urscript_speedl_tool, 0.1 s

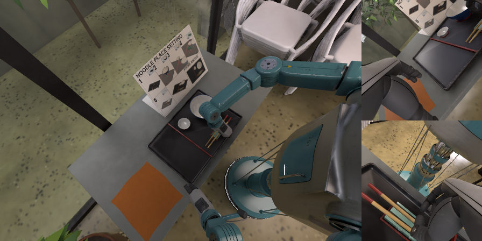R 149 823 294, -10 97 21, 78 21 -59, 3, tips 18 34 106, 18 61 108, 7 43 69. L 28 726 -17, 0 100 0, 64 0 -77, 96, tips 15 12 123, 21 -106 124, 4 -106 125. Base. Camera 1681, -6 91 40, 100 6 0

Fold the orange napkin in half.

speedl(in_tool([0.011, -0.019, -0.088, 0.00, 0.00, 0.00]), a=5) # right
rq_move(245) # right
set_thumb([0.000, 0.000, 0.000]) # right
set_index([0.000, 0.000, 0.000]) # right
set_middle([0.000, 0.000, 0.000]) # right
speedl(in_tool([0.000, 0.000, 0.000, 0.00, 0.00, 0.00]), a=5) # left
rq_move(0) # left
set_thumb([0.000, 0.000, 0.000]) # left
set_index([0.000, 0.000, 0.000]) # left
set_middle([0.000, 0.000, 0.000]) # left
set_base([0.000, 0.000, 0.00])
